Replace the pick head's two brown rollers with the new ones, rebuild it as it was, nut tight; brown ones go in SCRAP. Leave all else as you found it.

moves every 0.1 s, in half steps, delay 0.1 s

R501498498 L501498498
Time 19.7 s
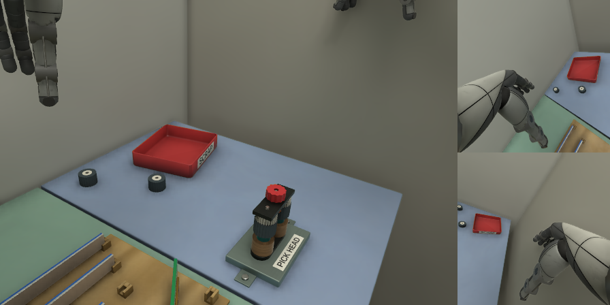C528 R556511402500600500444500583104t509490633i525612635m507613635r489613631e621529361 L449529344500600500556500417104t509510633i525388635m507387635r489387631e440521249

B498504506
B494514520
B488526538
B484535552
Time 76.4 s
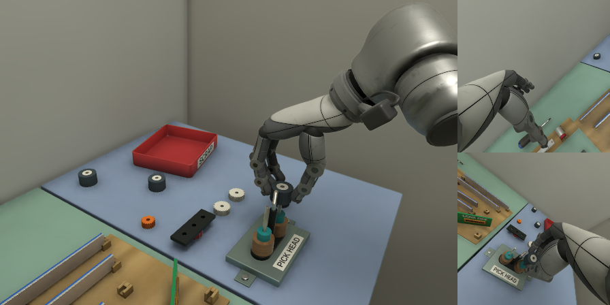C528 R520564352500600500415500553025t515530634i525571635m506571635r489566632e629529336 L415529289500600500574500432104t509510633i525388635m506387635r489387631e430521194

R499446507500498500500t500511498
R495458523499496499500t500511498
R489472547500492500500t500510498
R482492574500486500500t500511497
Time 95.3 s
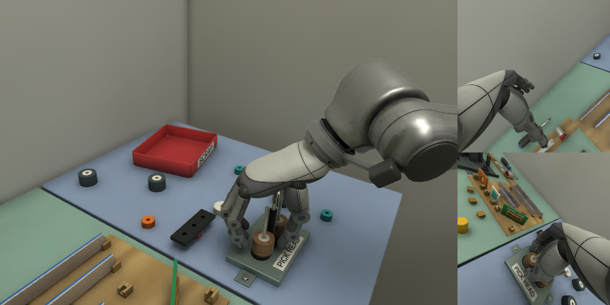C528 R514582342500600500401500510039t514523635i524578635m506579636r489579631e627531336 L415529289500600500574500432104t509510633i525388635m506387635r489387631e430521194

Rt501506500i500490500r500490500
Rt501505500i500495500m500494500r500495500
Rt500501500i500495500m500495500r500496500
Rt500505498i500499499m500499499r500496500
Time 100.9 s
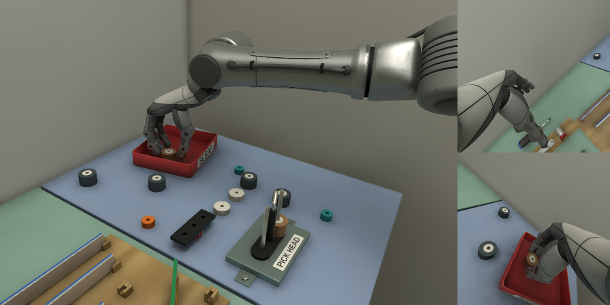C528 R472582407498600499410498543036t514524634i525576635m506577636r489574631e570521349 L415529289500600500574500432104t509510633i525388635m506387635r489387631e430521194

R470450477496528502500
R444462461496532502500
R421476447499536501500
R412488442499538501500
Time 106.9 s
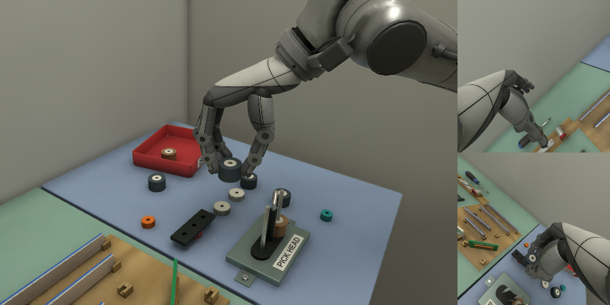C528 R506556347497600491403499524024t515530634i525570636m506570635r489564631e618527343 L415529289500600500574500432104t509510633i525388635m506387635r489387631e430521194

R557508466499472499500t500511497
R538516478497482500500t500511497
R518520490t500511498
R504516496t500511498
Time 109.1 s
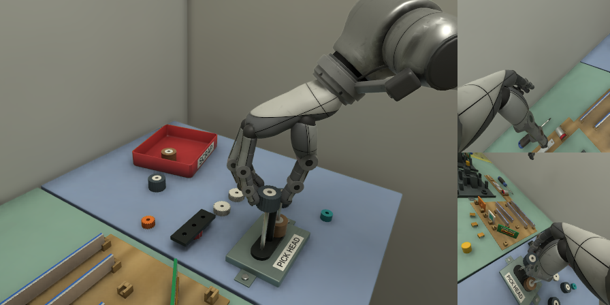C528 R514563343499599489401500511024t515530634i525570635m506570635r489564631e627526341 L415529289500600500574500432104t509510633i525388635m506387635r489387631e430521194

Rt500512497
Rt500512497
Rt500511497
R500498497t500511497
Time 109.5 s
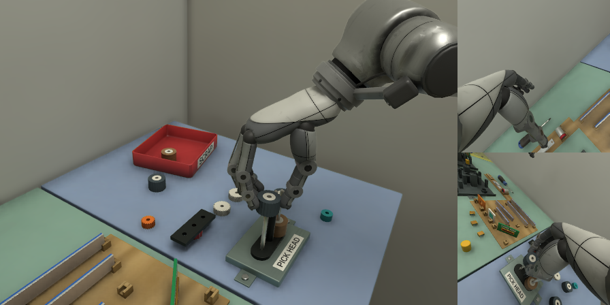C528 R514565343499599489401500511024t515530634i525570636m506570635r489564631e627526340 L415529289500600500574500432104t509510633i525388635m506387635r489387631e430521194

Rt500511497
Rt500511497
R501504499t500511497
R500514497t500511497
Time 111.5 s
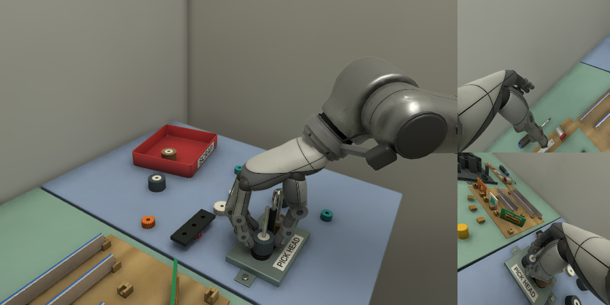C528 R514581343499599489401500511024t515529634i525569635m506570635r489564631e627533334 L415529289500600500574500432104t509510633i525388635m506387635r489387631e430521194

Rt500512497
Rt500512497
Rt500509498i499494499
R500500497t500503500i500498500m500499500
R500502497t500499500i500501500m500501500
Rr500501500
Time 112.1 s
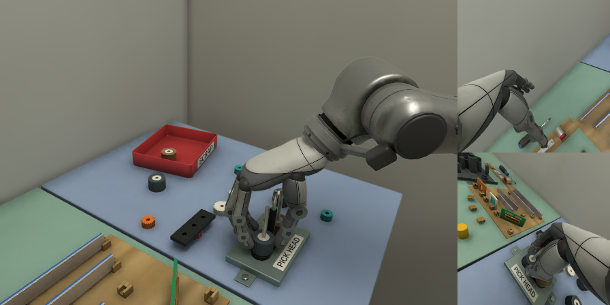C528 R514582343499599489401500511026t515528635i526570636m506570635r489564631e627533334 L415529289500600500574500432104t509510633i525388635m506387635r489387631e430521194

Rt500499500m500501500r500502500
Ri500501500m500502500
R501496499t500497500i500503500m500503500r500504500
R501484499503500500500t499495499i500507500m500507500r500509500
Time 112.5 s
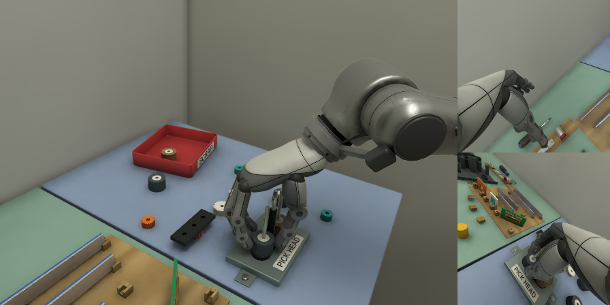C528 R514582343499599489401500511029t515527635i526572636m506572635r489567631e627533334 L415529289500600500574500432104t509510633i525388635m506387635r489387631e430521194

R500468497r500512500
R500440497504502498500t500498500
R503418497504504498500
R503412500503512500500
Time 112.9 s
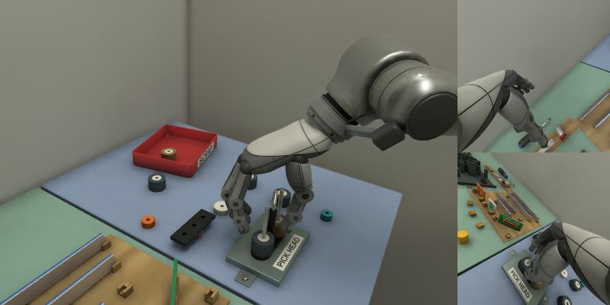C528 R514570343499600492401500512039t514523634i526578636m506578635r489578631e627529338 L415529289500600500574500432104t509510633i525388635m506387635r489387631e430521194

R507422507503520500500i499500500
R518446522503528500500
R527474539504534498500
R528508540503538497500
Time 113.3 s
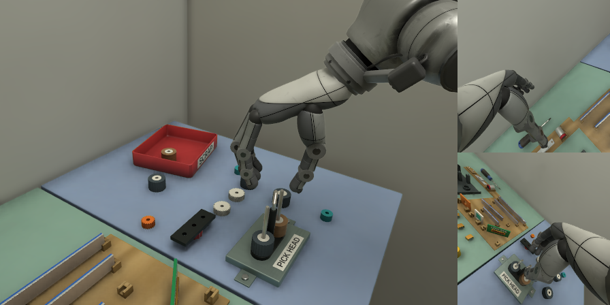C528 R517558348498600495405500532039t514523634i525578636m506578635r489579631e629527339 L415529289500600500574500432104t509510633i525388635m506387635r489387631e430521194

R522538532503536497500
R510566515504528498500
R503584503504520498500
R501580496504512498500
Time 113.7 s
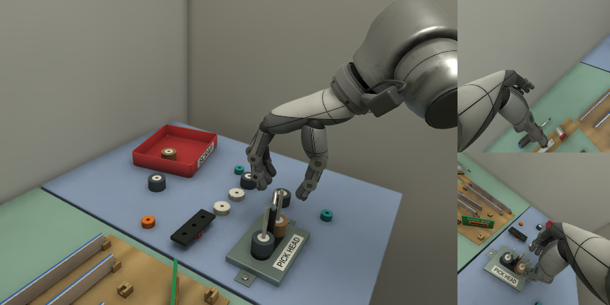C528 R520571353498600497414500551039t514523634i525578636m506578635r489579631e629536330 L415529289500600500574500432104t509510633i525388635m506387635r489387631e430521194

R501566496504504498500
R500544497504500498500
R500526497504498498500
R503512497
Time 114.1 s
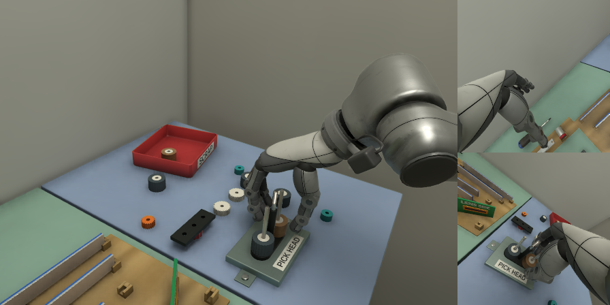C528 R520581352499600499415500553039t514523634i525578636m506578635r489579631e629541325 L415529289500600500574500432104t509510633i525388635m506387635r489387631e430521194

R503504497501500499500
R500498497
hold
Rt501503500i500497500m500499500r500498500
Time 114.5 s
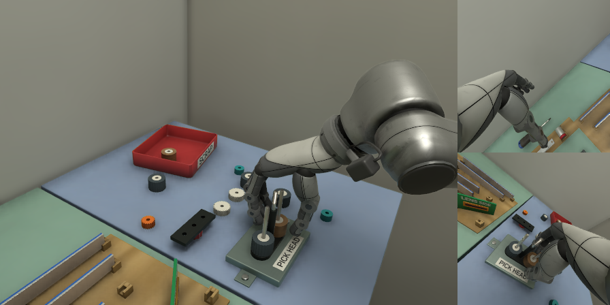C528 R520582352500600500415500553039t514523634i525578636m506578635r489579631e628541325 L415529289500600500574500432104t509510633i525388635m506387635r489387631e430521194

Rt501506500i500494500m500495500r500495500
Rt501506500i500494500m500492500r500492500
Rt501505500i500494500m500495500r500495500
Rt500502500i500494500m500495500r500495500
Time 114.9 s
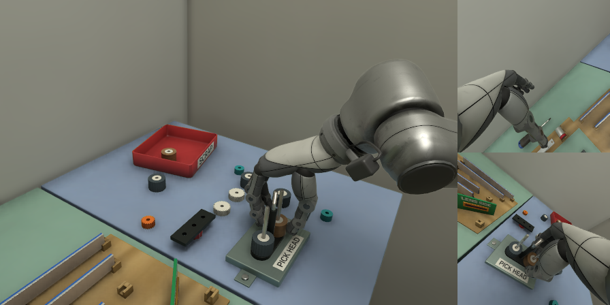C528 R520582352500600500415500553027t515528635i525572636m506572635r489572631e628541325 L415529289500600500574500432104t509510633i525388635m506387635r489387631e430521194

Rt500502499i500498499m500500499r500494500
Rt501507498i500497498m500499499
Rt501512497i500496498m500499499
R501496499t501512497i499494498m500497499
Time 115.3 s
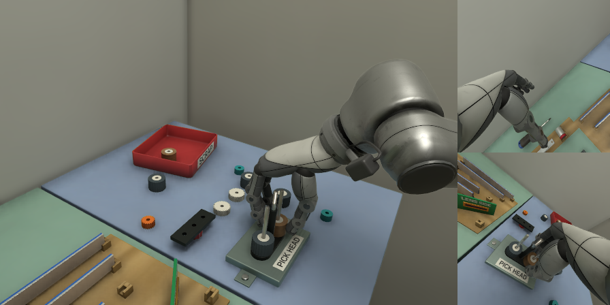C528 R520582352500600500415500553026t515529634i525571635m506571635r489566631e628541325 L415529289500600500574500432104t509510633i525388635m506387635r489387631e430521194

R501484499501500501500t501511498i499494499
R501464499502500504500t501510498
R501434499502500504500t501510498
R501412499503500503500t501511497
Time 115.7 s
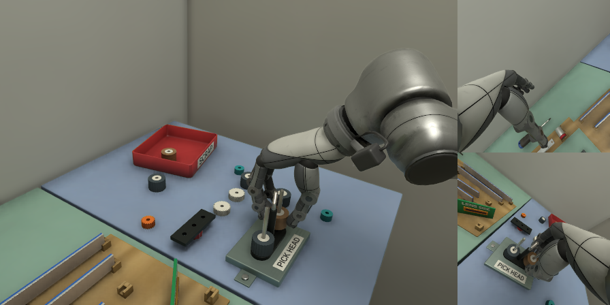C528 R520574352498600501415498553025t515530634i525571635m506571635r489566631e629539327 L415529289500600500574500432104t509510633i525388635m506387635r489387631e430521194

R500406497503500503500t501510497
R499416501t501510497
R492436512500498503500t500510497
R480458528502498504500t500510498
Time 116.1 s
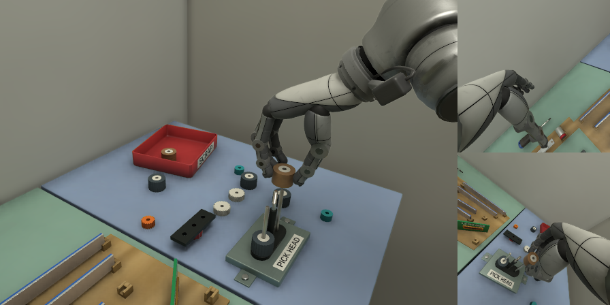C528 R519557353496600502415495552025t515530634i525571635m506571635r489566631e628533334 L415529289500600500574500432104t509510633i525388635m506387635r489387631e430521194

R465484552503496503500t500510498
R451502572503494503500t500510498
R444516582502492504500t500510497
R442522585502492504500t500510497
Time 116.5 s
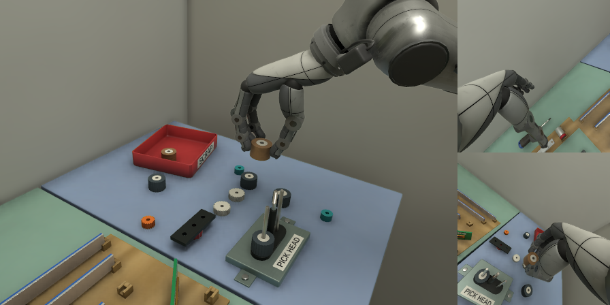C528 R509557368494600503413493548025t515530634i525571635m506571635r489566631e619530340 L415529289500600500574500432104t509510633i525388635m506387635r489387631e430521194

R442524585503494503500t500510497
R443524584504494504500t500510498
R443524584503492506500t500510498
R443526584503492506500t500510498
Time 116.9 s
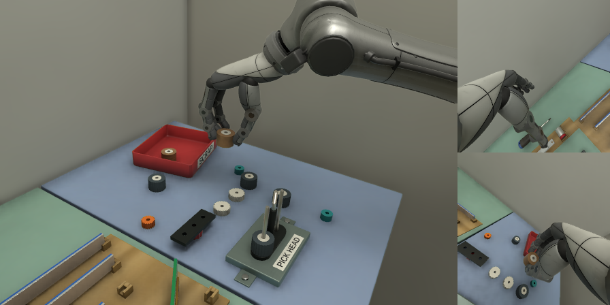C528 R497563387492600503410491543025t515530634i525571635m506571635r489566631e606528346 L415529289500600500574500432104t509510633i525388635m506387635r489387631e430521194

R443528587504494504500t500510498
R443528587504494504500t500510498
R444528580503494506500t500510498
R449528575504494504500t500510497
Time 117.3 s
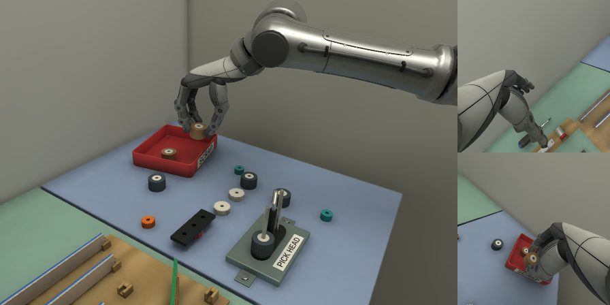C528 R484569405489599503408488539025t515530634i525571635m506571635r489566631e590524350 L415529289500600500574500432104t509510633i525388635m506387635r489387631e430521194

R457526564504494504500t500510497i499493498
R468522549504496504500t500510497
R480518530504498504500t500510498
R491512516t500510498
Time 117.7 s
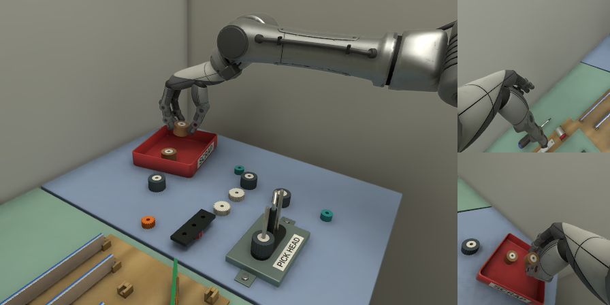C528 R476574417486599504408485535025t515530634i525571635m506571635r489566631e575519352 L415529289500600500574500432104t509510633i525388635m506387635r489387631e430521194

R497506503503500503500t500510498
Rt500510497
R503500497t500510497
Rt500510497
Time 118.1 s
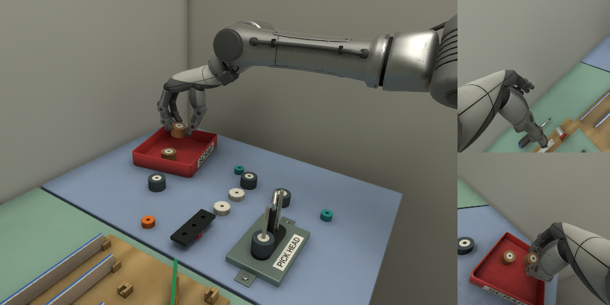C528 R476576418485599506408484535025t515530634i525571635m506571635r489566631e574520351 L415529289500600500574500432104t509510633i525388635m506387635r489387631e430521194

Rt500510498
R500506497t500510498
R500518497t500510498
R501528496t500510498
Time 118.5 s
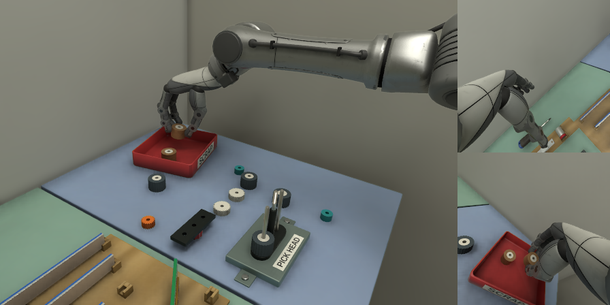C528 R476578418485599506408484535025t515530634i525571635m506571635r489566631e573520351 L415529289500600500574500432104t509510633i525388635m506387635r489387631e430521194

R503532497t500510498
R503526497t500510498
R503516497t500510497
R501506496t500510497
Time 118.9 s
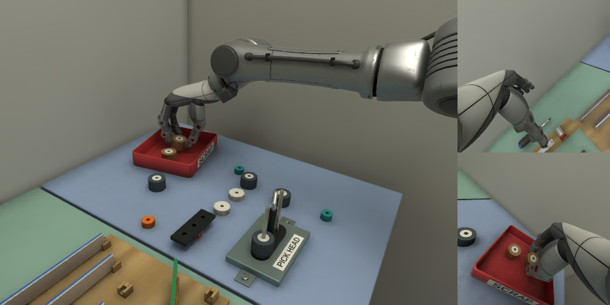C528 R476584418485599506408484535025t515530634i525571635m506571635r489566631e571522349 L415529289500600500574500432104t509510633i525388635m506387635r489387631e430521194

Rt500510497
Rt499510498
Rt499510498
Rt499510498
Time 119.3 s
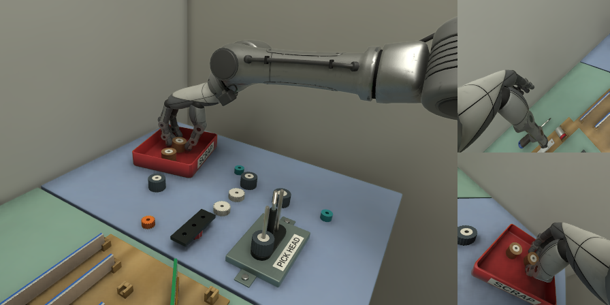C528 R476584418485599506408484535025t515530634i525571635m506571635r489566631e571522349 L415529289500600500574500432104t509510633i525388635m506387635r489387631e430521194

Rt499510498
Rt499510497
Rt499510497
Rt499510497
Rt499510498
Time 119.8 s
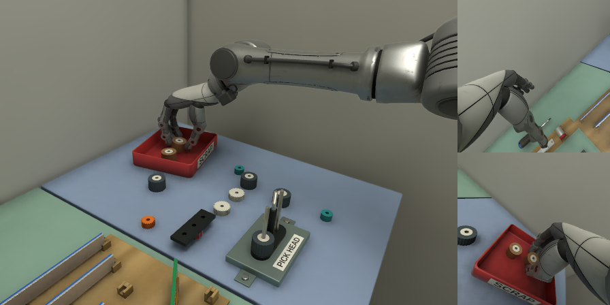C528 R476584418485599506408484535025t515530634i525571635m506571635r489566631e571522349 L415529289500600500574500432104t509510633i525388635m506387635r489387631e430521194

Rt499510498
Rt499510498
Rt500505499i500497499m500499500
R503498497t500500499i500500501m500499500
